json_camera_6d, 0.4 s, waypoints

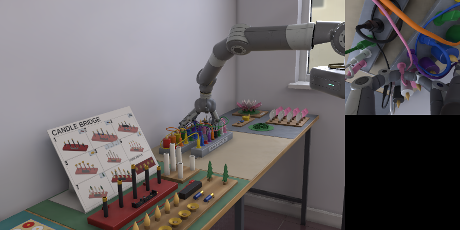R 170 68 1877, -1 92 40, -100 -2 4, 5, tips 0 -16 157, 30 126 155, 0 13 159, -30 123 158. Base. Camera 570, -4 -97 -23
{"arm": {"position": [0.170, 0.068, 1.877], "rotation": [-0.044, 0.402, -0.914, -0.999, -0.022, 0.038], "gripper": 0.005, "thumb": [0.000, -0.016, 0.157], "index": [0.030, 0.126, 0.155], "middle": [0.000, 0.013, 0.159], "ring": [-0.030, 0.123, 0.158]}, "base": [0.000, 0.000, 0.000]}

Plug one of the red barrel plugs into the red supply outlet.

{"arm": {"position": [0.170, 0.082, 1.880], "rotation": [-0.044, 0.398, -0.916, -0.999, -0.020, 0.039], "gripper": 0.000, "thumb": [0.000, 0.003, 0.145], "index": [0.030, 0.126, 0.156], "middle": [0.000, -0.018, 0.138], "ring": [-0.030, 0.127, 0.154]}, "base": [0.000, 0.000, 0.000]}
